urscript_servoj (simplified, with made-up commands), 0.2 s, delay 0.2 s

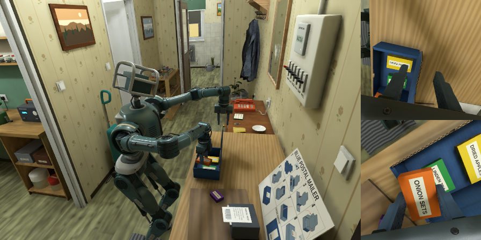R joints 106 28 -106 103 102 -80 88, 432 -87 115, -1 -1 -100, 28 96 -1, 49. L joints 99 31 -78 77 98 -104 -42, 527 155 234, 0 -10 -100, 100 -1 0, 44. Torso joints 376. Base. Camera 565 -1049 856, -23 87 -44, 97 22 -7
right: servoj([1.8516, 0.4960, -1.8453, 1.8004, 1.7883, -1.3948, 1.5369])
right: rq_move(141)
left: servoj([1.7281, 0.5454, -1.3642, 1.3525, 1.7143, -1.8082, -0.7317])
left: rq_move(153)
set_torso([0.376])
set_base([0.000, 0.000, 0.0000])

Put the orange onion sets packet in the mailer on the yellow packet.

right: servoj([1.7922, 0.1925, -1.7971, 1.5377, 1.7994, -1.4063, 1.3843])
right: rq_move(147)
left: servoj([1.7275, 0.5464, -1.3638, 1.3535, 1.7146, -1.8076, -0.7316])
set_base([0.000, 0.000, 0.0001])
